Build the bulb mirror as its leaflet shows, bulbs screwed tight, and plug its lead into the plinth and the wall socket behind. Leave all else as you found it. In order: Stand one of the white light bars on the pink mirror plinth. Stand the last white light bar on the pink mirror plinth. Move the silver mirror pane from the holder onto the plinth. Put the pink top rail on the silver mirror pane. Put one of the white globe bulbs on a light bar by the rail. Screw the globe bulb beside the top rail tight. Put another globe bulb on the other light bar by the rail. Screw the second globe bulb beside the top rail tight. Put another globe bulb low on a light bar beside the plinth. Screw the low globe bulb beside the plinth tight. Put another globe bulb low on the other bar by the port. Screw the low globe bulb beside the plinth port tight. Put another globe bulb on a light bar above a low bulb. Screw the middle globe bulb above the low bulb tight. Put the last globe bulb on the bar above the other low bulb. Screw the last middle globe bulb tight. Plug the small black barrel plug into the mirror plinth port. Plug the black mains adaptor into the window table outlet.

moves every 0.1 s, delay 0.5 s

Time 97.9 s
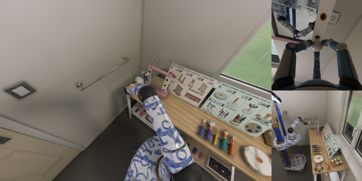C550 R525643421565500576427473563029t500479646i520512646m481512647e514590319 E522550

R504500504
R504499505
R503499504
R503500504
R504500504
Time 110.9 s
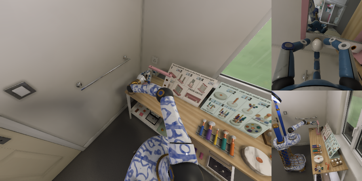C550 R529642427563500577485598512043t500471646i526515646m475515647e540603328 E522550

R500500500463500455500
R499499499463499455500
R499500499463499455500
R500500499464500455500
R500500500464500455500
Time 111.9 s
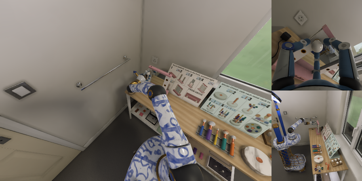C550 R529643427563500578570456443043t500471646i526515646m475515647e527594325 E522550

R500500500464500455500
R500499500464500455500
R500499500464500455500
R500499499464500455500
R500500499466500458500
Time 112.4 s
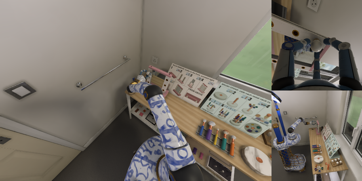C550 R529643426563501578500400501043t500471646i526515646m475515647e521592323 E522550

R500500500479501474500
R500500500492501491500
hold
hold
Rt500502500i498499500m503498500
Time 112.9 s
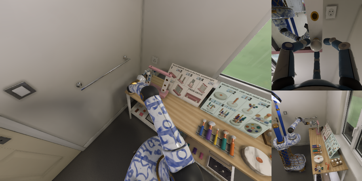C550 R529643426562500578431455556043t500471646i526515646m475515647e516591321 E522550

Rt500505500i496498500m505497500
Ri496498500
Rt500505500i496498500m505497500
Rt500502500i496498500m505497500
Rt500499500i496498500m501499500
Ri496497500
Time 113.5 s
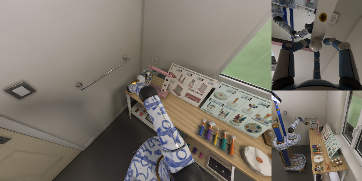C550 R529643426563501577425474561042t500471646i526515646m475515647e515591320 E522550

Ri499499500
Rt500506498i496497498m508496497
Rt500510497i491495496m512493495
R501500500503500503500t500508497i492496496m511494495e505500501
R501499500516500519500t500508497i491495496m512493495
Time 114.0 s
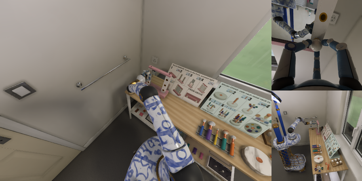C550 R529643426563501577426473561031t500475647i519512647m480512648e515591320 E522550

R502499501529500536500m511493495
R502499501535500544500t500508497i489494495m512492494
R501499500536500545500t500510496i488494494m513491493
R501500500536500545500t500511496i486493493m514490493
R500500501537500545500
R500500501537500546500i486494494
R500500500536500545500
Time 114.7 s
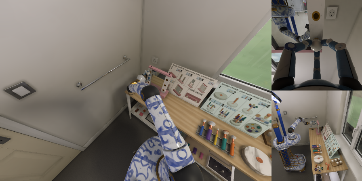C550 R529643426563501577434449555028t500477646i519510646m482511647e518591321 E522550

R501500500537500545500
R500500500537500545500
R500500501536500546500
R500499501536500546500
R501499500537501545500
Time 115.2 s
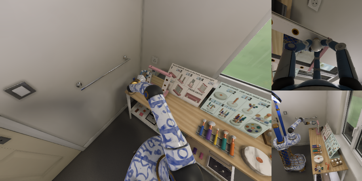C550 R529642427563501578515402489028t500477646i518510646m482511647e522592323 E522550

R500499500537501545500e513508504
R500499500536500545500
R501499500537500545500
R500499500537501546500
R499499501536501545500
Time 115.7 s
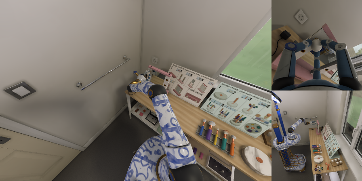C550 R529642427563501578575473440028t500477646i518510646m482511647e528593325 E522550

R500499501537501545500
R500499500537500544500
R500499500537500545500
R500500500534500542500
R500499500521500526500
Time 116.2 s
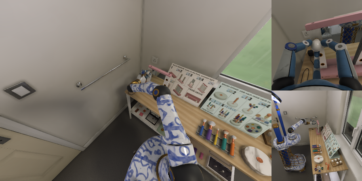C550 R529642427563502578551575457028t500477646i518511646m481511647e534597327 E522550

hold
R500499499501500501500
hold
hold
Rt500507497i490495495m511492494
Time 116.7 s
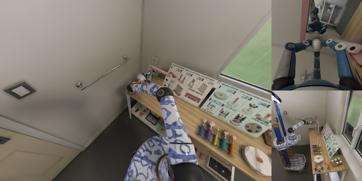C550 R529642427563501578471593522028t500478646i518511646m481512647e540603328 E522550

Rt500503499i496498498m504497498
Rt500499500i501500500m499500500
Rt500499500i501500500m499500500
Rt500498500i501500500m498500500
Rt500497500i501500500m498501500
Rt500494500i504502500m494503500
Rt500496500i505502499
hold
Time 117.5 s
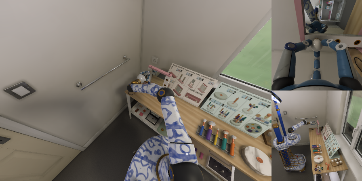C550 R529642427563501578464589527031t500477646i520512647m480513647e541603328 E522550

Ri502501500m499500499
R500500500498500497500
R500500500485500481500
R500499500470500463500i499499500
R500499500464500456500
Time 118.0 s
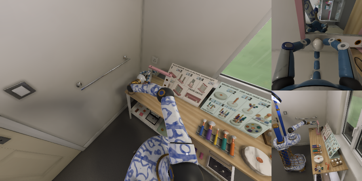C550 R529642427563501578464589527041t500471646i524514647m476515647e541603328 E522550

R499499500464500455500
R499500499463499455500
R499500499463500455500
R500500500463500455500
R500500500463500455500
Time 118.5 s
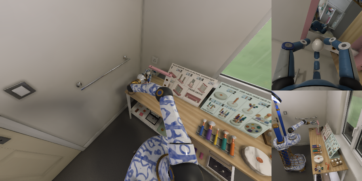C550 R529642427563501578501600498043t500471646i526515647m475515646e539601328 E522550

R500500499464500456500
R499500499463500455500
R500500499463500456500
R500501499463499455500
R500501499463499455500
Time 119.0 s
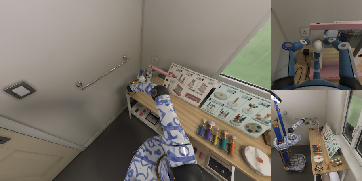C550 R529642427563501577570542442042t500471646i525514646m475515646e532596326 E522550

R500500499463500455500
R500499500464500456500
R501500500464500455500
R500500499464500455500
R500500499463500456500
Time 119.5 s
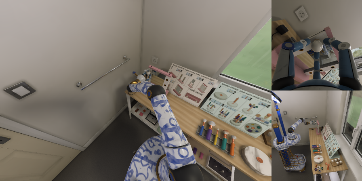C550 R529642427563501578561437451042t500471646i525514646m475515646e525593324 E522550

R500500499463500455500e495498498
R500500500464500455500
R500500500464500456500
R500500499466500458500
R500499500479500475500
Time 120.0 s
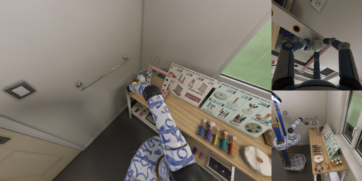C550 R529642426563500577483402514042t500471646i525514646m475515646e520592322 E522550

R501499500492500492500
R501499500499500499500
hold
Rt500502500i498499500m502499500
Rt500504500i496498500m504498500
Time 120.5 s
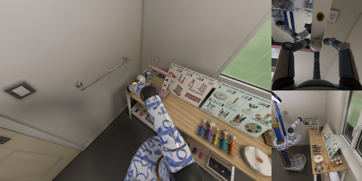C550 R529643426563500578426469560042t500471646i525514646m475515646e516591321 E522550

Rt500504500i496498500
Rt500504500i496498500m504498500
Rt500504500i496498500m504498500
Rt500499500i496498500m504498500
Rt500501500i499499500m501499500
Rt500506498i493496497m506496497
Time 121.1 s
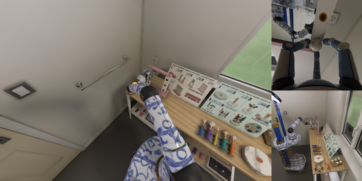C550 R529643426563501578425473561039t500473646i524514647m476514646e516591321 E522550

Rt500512496i488493494m512493494
Rt500514494i484491492m516491492
R500500500502500503500
R501499500515500518500i485491492
R501499501529501535500m515490492
R501499501534501543500
R500499501535500543500
